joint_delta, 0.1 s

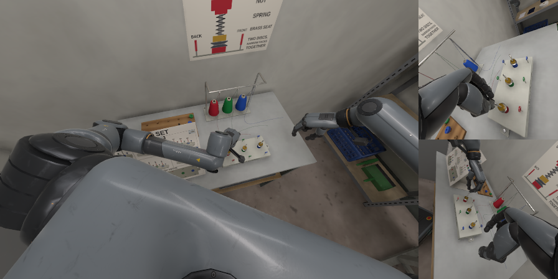R joints 35 69 -41 104 102 -62 -52, 531 -229 222, -1 0 -100, 15 99 -1, 21, tips 17 20 123, 26 72 125, 6 44 75, -13 40 67. L joints 25 45 -75 123 -3 -75 80, 415 36 135, 1 -1 -100, -99 16 -1, 3, tips 17 -36 123, 24 -55 124, 6 -56 125, -14 -43 56. Torso joints 855. Base. Head 22 62. Camera 110 24 740, 44 17 -88, 37 -93 0

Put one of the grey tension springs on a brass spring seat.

R500500500500500500500499t500500500i500500500m500500500r500500500 L499497499496498501501497t501493498i500502499m500504498r500501501 B500500500
